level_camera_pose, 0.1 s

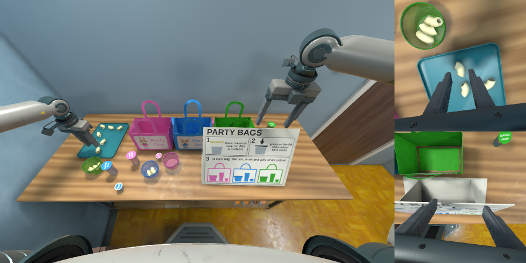R 297 367 368, 0 100 0, 99 0 -14, 96. L -574 589 421, 0 100 -1, -99 0 10, 36. Base. Head 0 49. Camera 657, 0 75 66, 100 0 0
R574592342500600500599500486096 L357647355500600499401500510036 B500500500 E500500

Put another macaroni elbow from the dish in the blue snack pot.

L357649355500600500400500504036
